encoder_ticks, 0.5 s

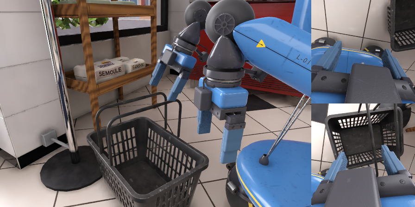R joints 16 -10 129 2 -95 -41, 429 -310 479, 40 -8 -91, 38 -89 25, 80. L joints -42 11 104 0 -115 42, 386 -56 451, 0 0 -100, 0 -100 0, 94. Torso joints 259. Camera 582 275 691, -20 -90 -40, -98 22 -1
2233,1936,3518,2070,966,1576,80,1575,2173,3231,2048,740,2522,94,259

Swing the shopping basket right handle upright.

done
